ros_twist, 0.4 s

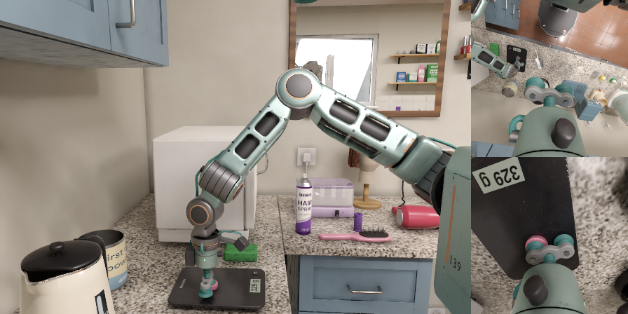R 574 -244 29, 0 0 -100, 0 100 0, 0. L 387 -19 602, 0 0 -100, 0 100 0, 40. Camera 446 501 474, 8 -98 -18, -100 -8 -1

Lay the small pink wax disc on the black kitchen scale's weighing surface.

right_twist: {linear: {x: 0.000, y: 0.000, z: -0.001}, angular: {x: -0.07, y: 0.00, z: 0.00}}
right_gripper: {position: 0.040}
left_twist: {linear: {x: 0.000, y: 0.000, z: 0.000}, angular: {x: 0.00, y: 0.00, z: 0.00}}
left_gripper: {position: 0.040}
